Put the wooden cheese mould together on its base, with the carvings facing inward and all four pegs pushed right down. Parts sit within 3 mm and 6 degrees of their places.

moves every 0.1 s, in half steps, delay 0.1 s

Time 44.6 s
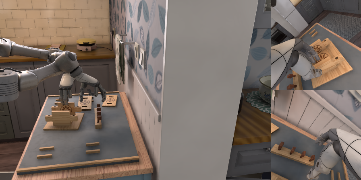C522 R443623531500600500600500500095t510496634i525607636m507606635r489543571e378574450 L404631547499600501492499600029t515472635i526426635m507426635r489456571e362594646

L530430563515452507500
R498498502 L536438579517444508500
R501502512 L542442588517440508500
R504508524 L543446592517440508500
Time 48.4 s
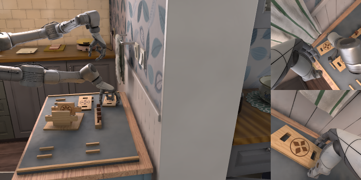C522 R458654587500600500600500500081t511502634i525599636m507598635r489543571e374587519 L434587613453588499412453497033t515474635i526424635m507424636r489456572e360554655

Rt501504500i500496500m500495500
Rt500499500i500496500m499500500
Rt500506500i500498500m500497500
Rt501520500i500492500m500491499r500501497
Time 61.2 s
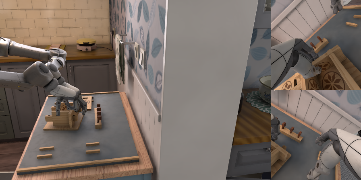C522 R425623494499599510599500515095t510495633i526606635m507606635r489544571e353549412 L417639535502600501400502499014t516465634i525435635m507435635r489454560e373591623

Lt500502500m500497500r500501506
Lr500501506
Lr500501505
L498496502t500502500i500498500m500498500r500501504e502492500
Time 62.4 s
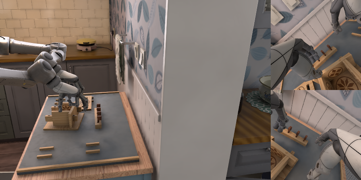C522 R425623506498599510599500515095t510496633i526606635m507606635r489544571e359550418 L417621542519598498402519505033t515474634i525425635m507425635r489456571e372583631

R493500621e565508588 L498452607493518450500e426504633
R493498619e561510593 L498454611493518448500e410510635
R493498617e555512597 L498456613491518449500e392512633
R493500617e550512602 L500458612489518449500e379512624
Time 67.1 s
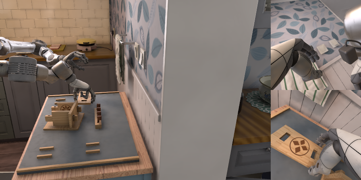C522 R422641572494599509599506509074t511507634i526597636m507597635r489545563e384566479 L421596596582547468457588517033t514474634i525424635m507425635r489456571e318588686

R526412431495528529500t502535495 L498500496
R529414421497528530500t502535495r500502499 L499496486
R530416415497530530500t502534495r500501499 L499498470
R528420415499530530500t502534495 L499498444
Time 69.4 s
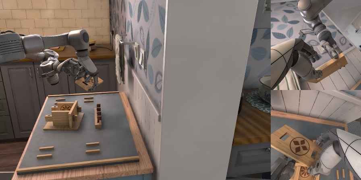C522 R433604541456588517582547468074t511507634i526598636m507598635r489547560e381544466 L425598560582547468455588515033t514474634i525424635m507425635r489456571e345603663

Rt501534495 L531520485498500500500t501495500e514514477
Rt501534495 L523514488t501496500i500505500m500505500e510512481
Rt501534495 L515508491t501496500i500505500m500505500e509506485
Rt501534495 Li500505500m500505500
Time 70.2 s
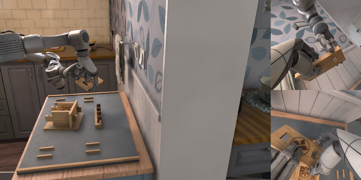C522 R433604541456588517582547468074t511507634i526598636m507598635r489547560e381543466 L433604557582547467455588514013t516465634i525436636m507437635r489456571e348605658

Rt500534495 Lt500501500i500506500m500503500
Rt500534495 Lt500496499i500502499m500502499
Rt500534495 Lt501487496i499504497m499504497r500500498
Rt500534495 Lt502479493i498507496m499507496r500500497
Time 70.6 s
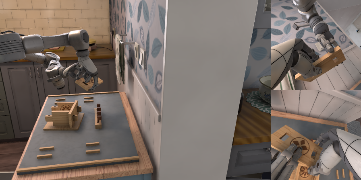C522 R433604541456588517582547468074t511507634i526598636m507598635r489547560e381543466 L433603557582547467455588514009t516466635i526441636m507440636r489456571e348605658

Rt500534495 Lt502479493i498509497m499508496r500500497
Rt500526497i499487500m500487499 Lt502480493i498509497m499509496r500500497
R496500498t500509500i500495500m500495500 L496500498t502481493i498510496r500500497
R496502498t500499500i500501500m500501500 Lt502481493r500500497
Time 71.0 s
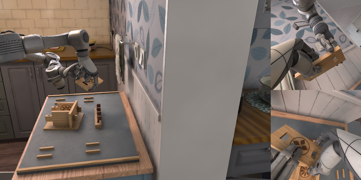C522 R433604541456588517582547468074t511507634i526598636m507598635r489547560e381543466 L433604557582547467455588514007t516463634i526440635m506440635r489456568e348605658

L498500498t502481493r500499497
Ri500501500m500501500 Lt502481493r500499497
Rt500500501i500501500m500501500 Lt502481493r500499497
R498498498t500498500i500503500m500503500 Lt501481493r500499497
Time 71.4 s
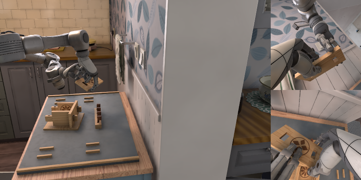C522 R433605541456588517582547468079t511505634i526599636m507599635r489547560e381544466 L433604557582547467455588514007t516463634i526440635m506440635r489455563e348606658

R500492498t499492499i500507500m500506500r500498504 Lt501481493m500508496
R504484496t498490499m500508500r500497507 Lt501481493r500499499
R509472493t499493500i500505500m500505500r500497507 L491498495500498502500t501481493
R515462493i500502500m500501500r500499506 L485500487503496508500t501481493
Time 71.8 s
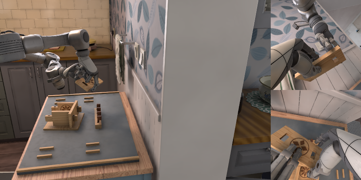C522 R433603540456588517582547468092t510498634i526606636m507606635r489544564e381543466 L433604557582547467455588514007t516463634i526440635m506440635r489454561e348606658

R515460493i500499500r500500504 L469502473505494516500t501481493
R511466493t500501500 L450504458508492525500t501481493e533486469
R501482492500496498500r500500502 L429508448512488537500t501481493e546484452
R493494487500492496500r500500501 L412512444514484547500t501481493e556486430
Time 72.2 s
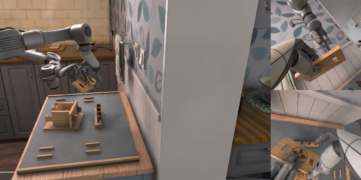C522 R437596539456588517582547468096t510495634i526607636m507607635r489543570e380541468 L427605552578556472446583514007t516463634i526440635m507440635r489454560e351605655

R479508474499482492500 L401512447515484553500t501481493e556492416
R466518457499470486500e486502435 L393510454513484553500t501481493e552498407
R450530440498456480500e475506404 L390508460513482553500t501481493e549502397
R441534429498446476500 L390504464513482551500t501481493e542506390
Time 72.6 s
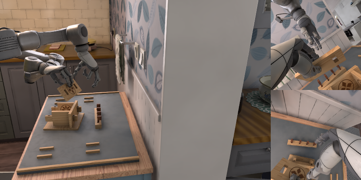C522 R434598534459591511588542478095t510496634i526607636m507607635r489543571e378540460 L407609543556582485419558513007t516463634i526440635m507440635r489454560e362603639

R441534431500448478500 L404506467510486545500t501481493e544464414
R448530439502454480500 L423508471508488539500t501481493e553388449
R450530442502456482500 L436514482508488537500t501481494e549362467
R444534435504450480500 L445534489506486538500t501481494e530402475
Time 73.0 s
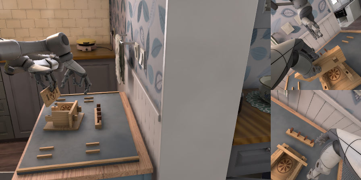C522 R423605520474596499596526512095t510496634i526607636m507607635r489543571e370543437 L387612536528596495404529507007t516463634i526440635m507440635r489454560e372595622

R435538426508444477500 L455560490505488536500t501481493e514448481
R435538424510444479500 L479580492503490530500t501481493e508458497
R441534429510448481500 L502588496502494520500t500481493e505464508
R457526446509460485500 L514576503499496510500t500481493e499490510
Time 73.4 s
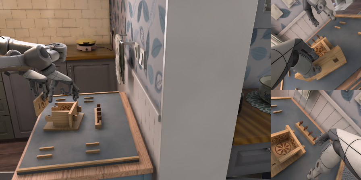C522 R412613505491600496587510548095t510496634i526607636m507607635r489543571e355549415 L377624534505600500400505500007t516463634i526440635m507440635r489454560e376580618

R470518463507472489500 L514554505498498504500t500481493
R484510481504484496500 L509530505t500481493
R491506493 L504512504t500481493
Lt500481493
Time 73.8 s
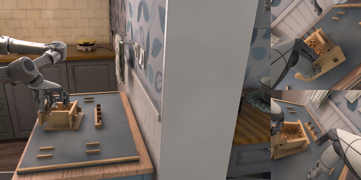C522 R406617496501600500574500567095t510496634i526607636m507607635r489543571e342551404 L380637534500600500400500498007t516463634i526440635m507440635r489454560e376580619

L498498500500500500500t500481493
R498498500500500500500 Lt500481493
Lt500481493
Lt500481493
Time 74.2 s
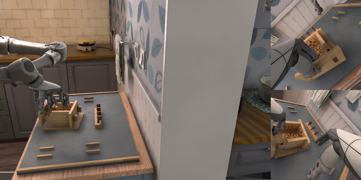C522 R405618496500600500574500567095t510496634i526607636m507607635r489543571e342551403 L380637534500600500400500498007t516463634i526440635m507440635r489454560e376581619

Lt500481493
Lt500481493
R498498504 L498498504t500481493
R499498506 L499498506t500481493
Lt500481493
Lt500481493
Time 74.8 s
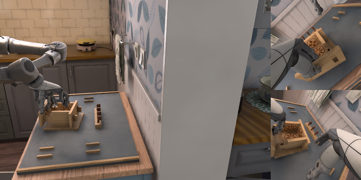C522 R406618496500600500574500567095t510496634i526607636m507607635r489543571e342551403 L380637534500600500400500498007t516463634i526440635m507440635r489454560e376581620

Lt500481493
R496498502 Lt500481493
L500498500t500481493
L504500500500502496500t500481493
L506504499499502494500t499481493
L506506501t499481493
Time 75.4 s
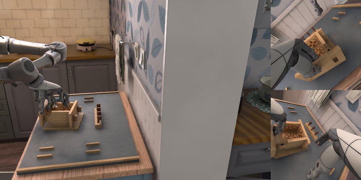C522 R405618496500600500574500567095t510496634i526607636m507607635r489543571e342551404 L381638534502600500400502499007t516463634i526440635m507440635r489454560e376581620

L504506502t499481493
L502504502t499481493
Lt499481493
Lt499481493
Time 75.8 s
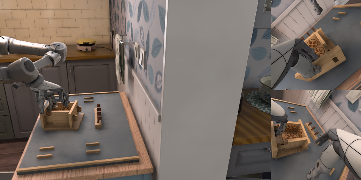C522 R405618496500600500574500567095t510496634i526607636m507607635r489543571e342551404 L382639534502600500400502499007t516463634i526440635m507440635r489454560e375582620

Lt499481493
Lt499481493
Lt499481493
Lt499481493
Lt499481493
L500498502t499481493
L504498502t499481493
L510498501t499481493
L514498503t499481493
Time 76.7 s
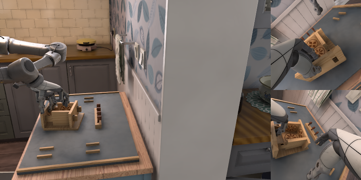C522 R405618496500600500574500567095t510496634i526607636m507607635r489543571e342551404 L383639534502600500400502499007t516463634i526440635m507440635r489454560e375582620

L518498502t499481493
L524498504t499481493
L526498504t499481493
L524496504t499481493e501486506
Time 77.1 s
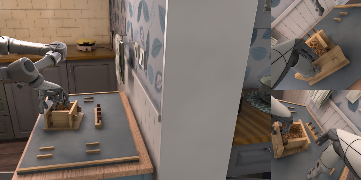C522 R405618496500600500574500567095t510496634i526607636m507607635r489543571e342551404 L388639534502600500400502499007t516463634i526440635m507440635r489454560e375581621

L518498502t499481493e501490506
L510498501t499481493
L504498502t498481494i497511496
L502498502t498481493
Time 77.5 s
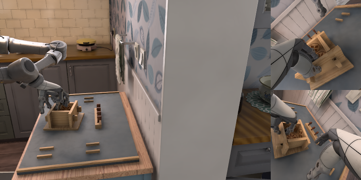C522 R405618496500600500574500567095t510496634i526607636m507607635r489543571e342551404 L391639534502600500400502499007t516463634i526440635m507440635r489454560e375579622

Lt498481493
Lt498481493i498510496
Lt498481493
Lt499489497i499506498m500504498
Lt500499500i500501500m500501500
Lt500501500i500499500m500499500
hold
Lt500500499i500499500m500499500
Lt500501500i500499500m500499500
Lt499504500i500496500m500496500
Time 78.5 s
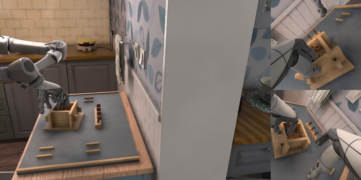C522 R405618496500600500574500567095t510496634i526607636m507607635r489543571e342551404 L392639534502600500400502499011t516465634i525438636m507438635r489454560e375579622

Lt499505500i500493500m500493500r500502505
Lt500503500r500503507
Lt500500501i501497500r500502507
Lt500498500r500500505
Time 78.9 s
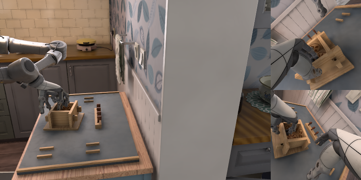C522 R405618496500600500574500567095t510496634i526607636m507607635r489543571e342551404 L392639534502600500400502499022t515470634i525431636m507431635r489456566e375579622

Lr500500504
L498492502t500502500i500497500m500497500
L498482502
L498468502
